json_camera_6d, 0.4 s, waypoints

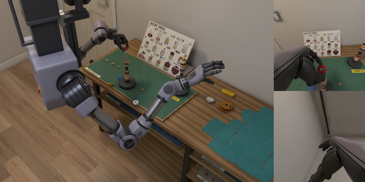R 374 -84 1419, 98 8 17, 17 -74 -65, 96, tips 15 -12 123, 26 105 124, 5 106 125, -16 106 122, -40 102 103. L -78 -275 1929, 42 83 36, -46 54 -71, 13, tips 14 -27 124, 22 -65 125, 5 -45 63, -12 -42 56, -28 -39 51. Base. Camera 1369, -1 -75 -66
{"right": {"position": [0.374, -0.084, 1.419], "rotation": [-0.078, -0.669, 0.739, 0.170, -0.740, -0.651], "gripper": 0.096, "thumb": [0.015, -0.012, 0.123], "index": [0.026, 0.105, 0.124], "middle": [0.005, 0.106, 0.125], "ring": [-0.016, 0.106, 0.122], "little": [-0.040, 0.102, 0.103]}, "left": {"position": [-0.078, -0.275, 1.929], "rotation": [0.782, -0.135, -0.608, -0.458, 0.536, -0.709], "gripper": 0.013, "thumb": [0.014, -0.027, 0.124], "index": [0.022, -0.065, 0.125], "middle": [0.005, -0.045, 0.063], "ring": [-0.012, -0.042, 0.056], "little": [-0.028, -0.039, 0.051]}, "base": [0.000, 0.000, 0.000]}

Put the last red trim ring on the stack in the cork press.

{"right": {"position": [0.374, -0.083, 1.419], "rotation": [-0.079, -0.669, 0.739, 0.171, -0.739, -0.651], "gripper": 0.096, "thumb": [0.015, -0.012, 0.123], "index": [0.026, 0.105, 0.124], "middle": [0.005, 0.106, 0.125], "ring": [-0.016, 0.106, 0.122], "little": [-0.040, 0.102, 0.103]}, "left": {"position": [-0.076, -0.270, 1.931], "rotation": [0.783, -0.134, -0.607, -0.457, 0.537, -0.709], "gripper": 0.000, "thumb": [0.018, -0.041, 0.121], "index": [0.021, -0.051, 0.121], "middle": [0.005, -0.044, 0.063], "ring": [-0.012, -0.042, 0.056], "little": [-0.028, -0.040, 0.050]}, "base": [0.000, 0.000, 0.000]}
